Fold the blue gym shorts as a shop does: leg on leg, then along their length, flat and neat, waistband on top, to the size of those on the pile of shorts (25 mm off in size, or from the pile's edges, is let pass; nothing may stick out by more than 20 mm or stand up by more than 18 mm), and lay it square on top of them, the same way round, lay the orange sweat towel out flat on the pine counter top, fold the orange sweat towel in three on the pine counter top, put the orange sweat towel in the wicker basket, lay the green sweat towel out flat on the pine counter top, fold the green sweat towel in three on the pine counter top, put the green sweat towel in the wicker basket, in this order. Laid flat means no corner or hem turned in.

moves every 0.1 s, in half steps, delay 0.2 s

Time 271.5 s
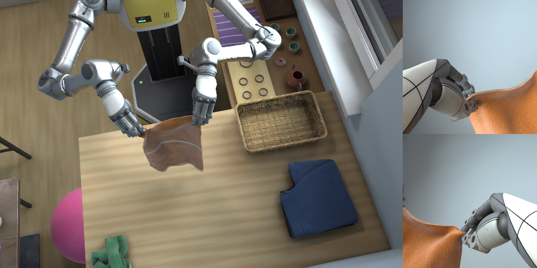C568 R434754355546573450520437425000t518545634i526561636m507559636r489553631e341790423 L480757363474571435481562576000t518456633i524440635m507440635r489444631e548787460

R505500495500508502500t501515494 L505488497501502494500t501489496
R502500500500504500500t501515494 Lt501489496
Rt501515494 L500496502500500498500t501489496
Rt501515494 Lt501489496
Rt501515494 Lt501489496
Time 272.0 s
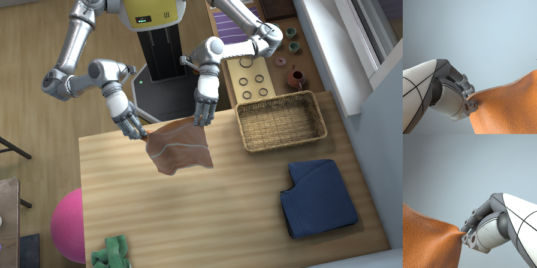C568 R436755352542574447515437423000t518545634i526561636m507559636r489553631e345790421 L482755361478574437488562577000t518456633i524440635m507440635r489444631e549782460

Rt501515494 Lt501489496
Rt501515494 Lt501489496
Rt501515494 Lt501489496
Rt501515494 Lt501489496
Rt501515494 Lt501489496
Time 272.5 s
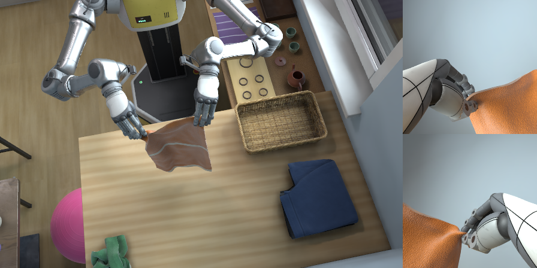C568 R436755353542574447515437423000t518545634i526560636m507559636r489553631e345790421 L482755361478574436488563577000t518456633i524440635m507440635r489444631e548782460

Rt501515494 Lt501489496
Rt501515494 Lt501489496
Rt501515494 Lt501489496
Rt501515494 Lt501489496
Rt501515494 Lt501489496
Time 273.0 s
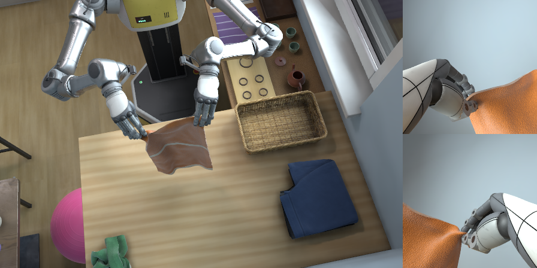C568 R436755353542574447515437423000t518545634i526560636m507559636r489553631e345790421 L482755361478574436488563577000t518456633i524440635m507440635r489444631e548782460

Rt501515494 Lt501489496
Rt501515494 Lt501489496
Rt501515494 Lt501489496
Rt501515494 Lt501489496
Rt501516494 Lt501489496
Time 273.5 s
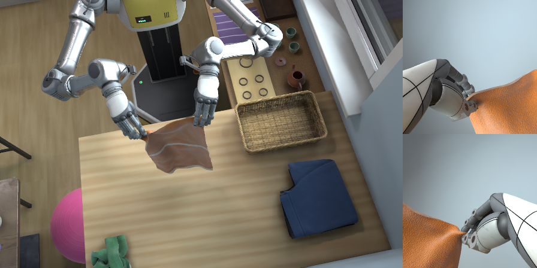C568 R436755353542574447515437423000t518545634i526560636m507559636r489553631e345790421 L482755361478574436488563577000t518456633i524440635m507440635r489444631e548782460

Rt501516494 Lt501489496
Rt501515494 Lt501489496
Rt501515494 Lt501489496
Rt501515494 Lt501489496
Rt501516494 Lt501489496
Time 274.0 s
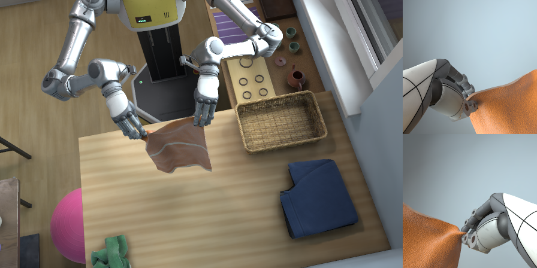C568 R436755353542574447515437423000t518545634i526560636m507559636r489553631e345790421 L482755361478574436488563577000t518456633i524440635m507440635r489444631e548782460

Rt501516494 Lt501489496
Rt501515494 Lt501489496
Rt501515494 Lt501489496
Rt501515494 Lt501489496 B501500500
Rt501516494 Lt501489496 B507500500
R500498502t501515494 Lt501489496 B517500499
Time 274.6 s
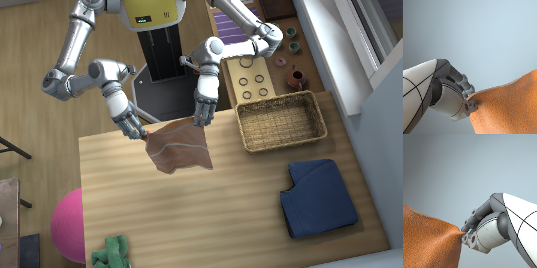C568 R436755353542574447515437423000t518545634i526560636m507559636r489553631e345790421 L482755361478574436488563577000t518456633i524440635m507440635r489444631e548782460

Rt501515494 Lt501489496 B527500499
Rt501515494 Lt501489496 B535499499
Rt501515494 Lt501489496 B541499499
Rt501516494 Lt501489496 B545500499
Rt501516494 Lt501489496 B545500499
